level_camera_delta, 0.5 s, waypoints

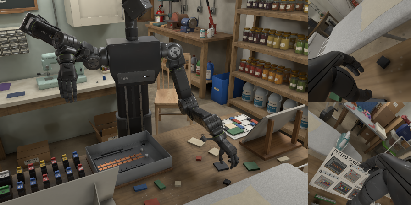R -309 376 943, 0 100 0, 22 0 -98, 81, tips 13 -10 103, 18 89 104, 3 90 105, -11 90 102, -24 88 86. L 311 781 1037, 1 100 -1, -73 1 68, 38, tips 13 -14 105, 20 -65 105, 6 -65 105, -8 -34 56, -18 -33 50. Base. Camera 837, -1 41 91, 100 3 0

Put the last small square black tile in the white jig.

R500500500500500500500 L482514440501494500501t500500500i500500500m500500500r500500501l501500500 B500500500
